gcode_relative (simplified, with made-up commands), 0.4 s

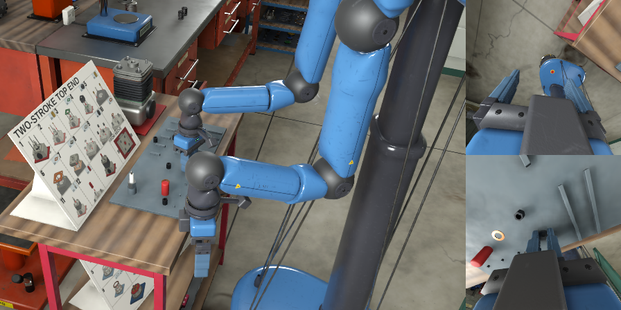R 418 -115 820, 0 0 -100, -50 -87 0, 18. L 347 347 940, 0 0 -100, 17 -99 0, 94. Base. Camera 309 1145 1775, -1 -81 -58, -100 -4 8

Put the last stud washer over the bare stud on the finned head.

T1 G91 G1 X14.0 Y-22.9 Z31.4 A0.1 B-0.1 C-3.1 S0.3
